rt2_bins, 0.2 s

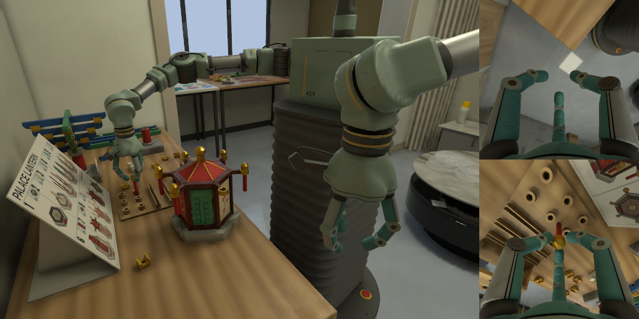R 607 -386 94, 0 -1 -100, 8 -100 1, 26, tips 0 -20 147, 19 11 146, -19 11 146. L 519 344 241, 0 0 -100, -58 -82 0, 40, tips 0 28 146, 24 -14 146, -24 -14 146. Base. Camera 866 497 532, -58 -70 -41, -76 65 -2

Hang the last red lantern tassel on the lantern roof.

0 128 128 128 128 128 128 223 128 130 128 126 126 128 130 127 128 128 128 128 128 128 128 183 128 128 128 128 128 128 128 128 128 128 128 128
